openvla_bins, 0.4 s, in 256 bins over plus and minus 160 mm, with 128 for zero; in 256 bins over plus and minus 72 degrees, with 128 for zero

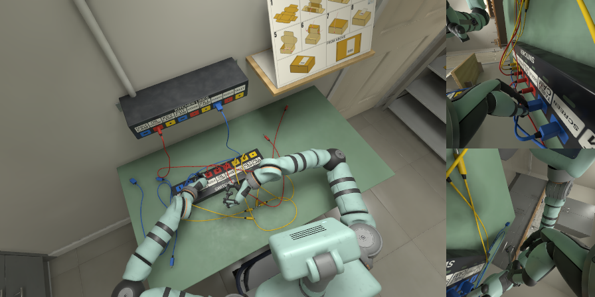R 3 175 853, -82 5 56, -25 86 -44, 13, tips 14 21 91, 14 57 92, 5 36 62. L -110 123 971, -28 -30 91, -89 45 -12, 0, tips 11 -37 105, 18 -50 106, 3 -37 105. Base. Camera 1806, -3 -47 -88

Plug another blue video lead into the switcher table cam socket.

128 128 128 128 128 128 42 128 128 128 128 128 128 128 128 128 128 125 123 128 128 128 0 129 124 126 127 131 127 128 129 127 128 128 128
